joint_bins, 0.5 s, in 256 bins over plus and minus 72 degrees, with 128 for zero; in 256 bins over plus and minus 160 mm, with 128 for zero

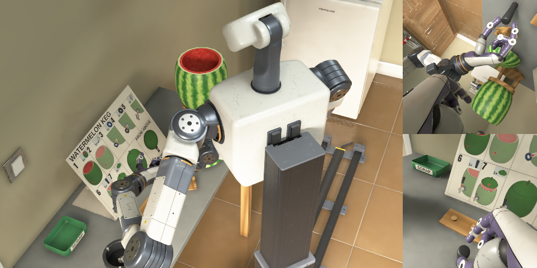R joints 17 3 -74 88 17 -47 38, 283 226 61, -29 31 -91, 72 69 0, 14, tips 16 26 123, 16 67 125, 6 43 73, -10 40 65, -21 39 59. L joints -66 38 29 131 -52 43 -31, 296 279 273, 95 -31 -1, 27 84 47, 32, tips 15 -14 124, 15 -79 125, 6 -44 74, -10 -41 65, -22 -39 60. Torso joints 920. Base. Camera -912 582 1593, 66 -27 -70, -42 -91 -5

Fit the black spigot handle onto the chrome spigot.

128 128 128 125 128 130 127 54 128 126 129 127 131 129 128 128 128 128 128 129 128 128 128 128 128 128 128 128 128 128 86 128 128 128 128 128 128 128 128 128 128 128 128 128 128 128 128 128 128 128
